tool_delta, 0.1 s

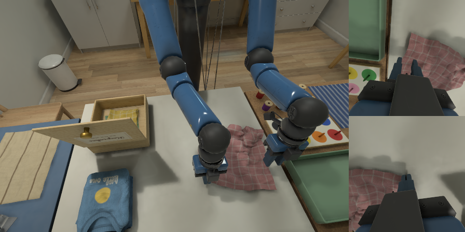R 89 578 147, 2 98 -18, -99 0 -12, 2. L 312 543 194, 1 98 -17, -100 0 -9, 28. Base. Camera 609, -3 81 58, 100 4 0

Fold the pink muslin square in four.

R500500501500500500503 L532509515499501505500 B500500500
